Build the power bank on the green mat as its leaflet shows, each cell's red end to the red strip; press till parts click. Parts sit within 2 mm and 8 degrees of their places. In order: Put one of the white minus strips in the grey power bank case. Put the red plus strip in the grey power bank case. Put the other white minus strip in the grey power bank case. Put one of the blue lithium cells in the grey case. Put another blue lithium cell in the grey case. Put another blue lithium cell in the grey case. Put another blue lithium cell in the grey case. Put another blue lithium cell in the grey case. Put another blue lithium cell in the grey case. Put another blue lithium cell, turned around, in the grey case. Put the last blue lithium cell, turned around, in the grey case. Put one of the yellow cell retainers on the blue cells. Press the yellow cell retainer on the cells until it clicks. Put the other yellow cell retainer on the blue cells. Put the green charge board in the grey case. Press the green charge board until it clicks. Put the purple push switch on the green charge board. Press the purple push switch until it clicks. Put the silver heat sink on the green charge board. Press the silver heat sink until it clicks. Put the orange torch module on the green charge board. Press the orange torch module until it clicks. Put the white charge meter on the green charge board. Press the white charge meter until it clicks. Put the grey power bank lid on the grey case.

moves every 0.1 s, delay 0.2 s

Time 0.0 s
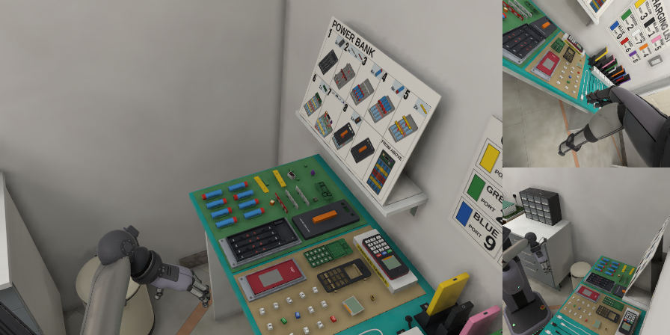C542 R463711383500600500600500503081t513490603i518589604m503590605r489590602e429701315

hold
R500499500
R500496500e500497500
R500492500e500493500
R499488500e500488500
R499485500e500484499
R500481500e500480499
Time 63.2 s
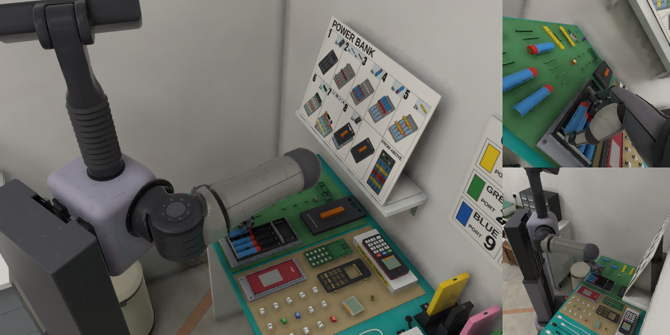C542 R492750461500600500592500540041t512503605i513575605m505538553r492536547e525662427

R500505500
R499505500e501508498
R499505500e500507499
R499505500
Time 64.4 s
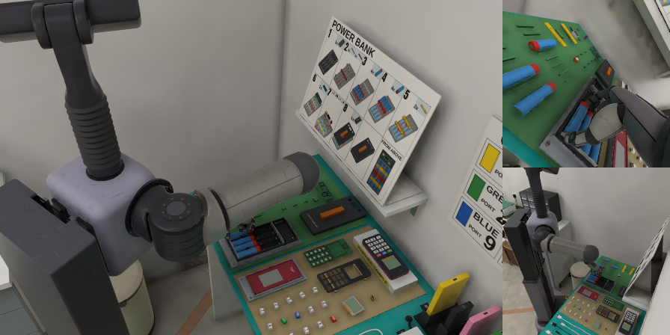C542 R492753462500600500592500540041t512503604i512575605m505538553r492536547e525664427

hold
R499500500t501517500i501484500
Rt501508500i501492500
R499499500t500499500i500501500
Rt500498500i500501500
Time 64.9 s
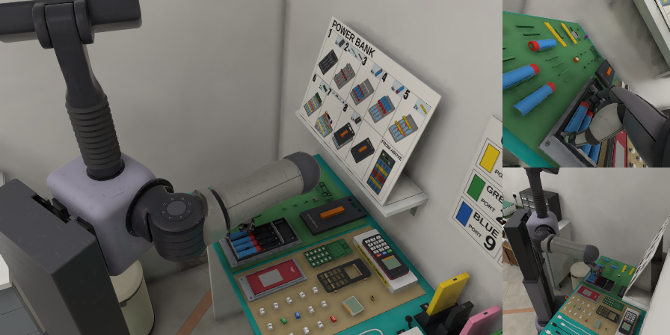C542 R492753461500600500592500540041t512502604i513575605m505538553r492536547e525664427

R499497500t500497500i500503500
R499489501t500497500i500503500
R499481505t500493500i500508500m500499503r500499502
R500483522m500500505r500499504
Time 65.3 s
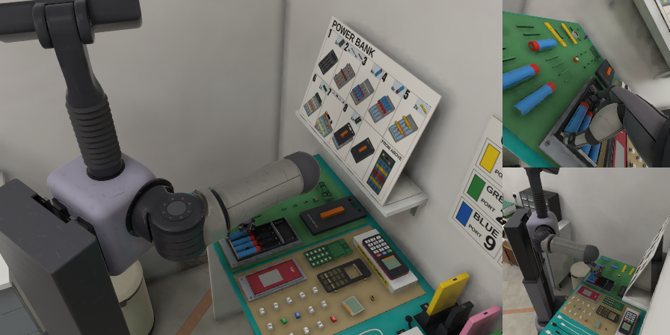C542 R492753461500600500592500540046t512500604i513578605m505538553r492536547e525664427

R501490540m500500505r500499505
R501497555m500500505r500499505
R501500560m500499504r500499504
R501501561m500499504r500499503e481508521
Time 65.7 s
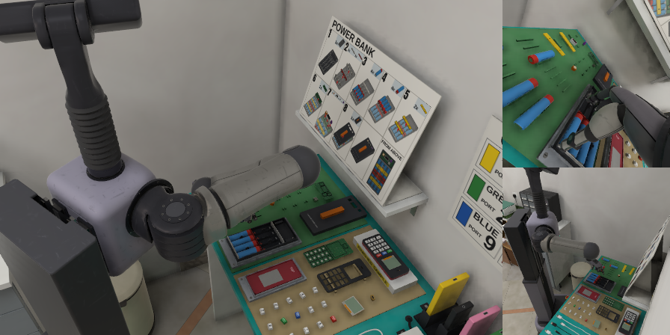C542 R492748471500600500592500540056t512493604i513585605m505538558r492535551e522660431

R501502559r500500502
R501506553501499500500
R501511544
R501514533
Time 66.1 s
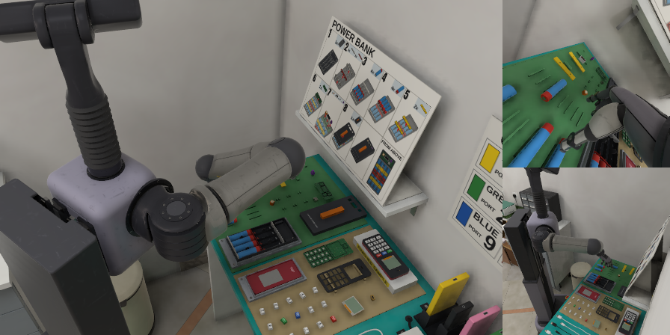C542 R493749495500600499592500540055t512493604i513585605m505537562r492534555e514664439

R500514522501500500500
R500509512
hold
hold
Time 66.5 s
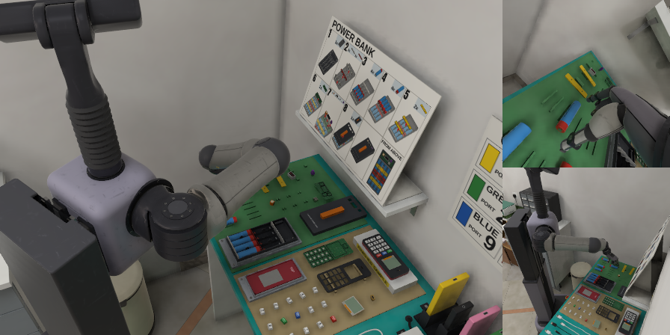C542 R493754504500600500592500540055t512493604i513585605m505537562r492534555e509668443

R499500499
hold
hold
hold
hold
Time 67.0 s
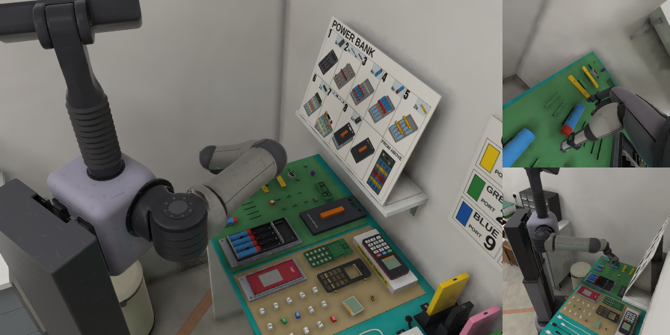C542 R493754505500600500592500540055t512493604i513585605m505537562r492534555e508669443

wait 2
R500506499t500505500i500496500
R500512499
R500511499t500505500i500496500
Rt500504500i500496500
Rt500505500i500495500
Rt500505500
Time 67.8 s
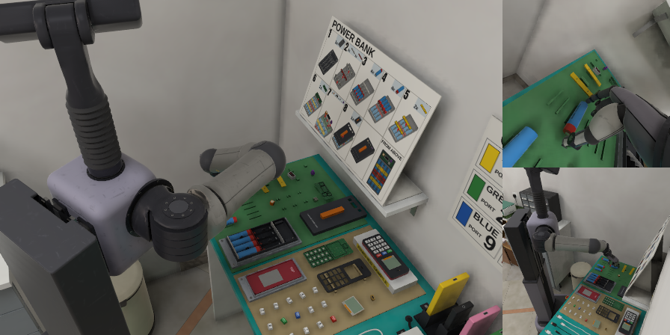C542 R494758504500600500592500540047t512498605i513580605m505537562r492534555e508671443

Rt500504500i500496500
hold
Rt500509501i500490501m500500498r500500498
R499498499t501516500i501483500m500500497
R500490498t501518500i501482500r500500497
R501482495m500500497
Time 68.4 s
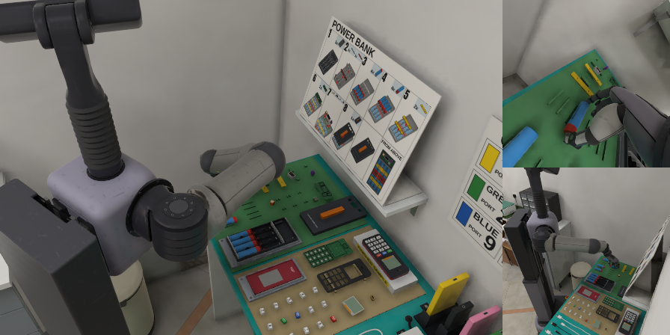C542 R494758504500600500592500540041t512502605i513576606m505537561r492534554e508671443

R507477482m500500497r500500498
R512477467t501518499r500500498
R518482454m500500497r500500498e533479471
R519488448e533484466
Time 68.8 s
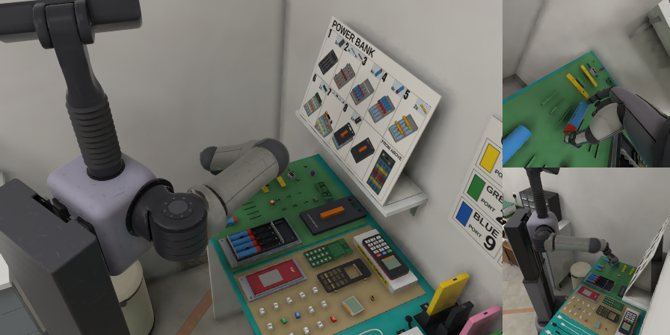C542 R495752501500600500592500540040t512503605i513575606m505537558r492534552e513665440

R520494445m500500498r500500498e532488463
R520497445i501482499m500500498r500500498
R520499445
R520499445
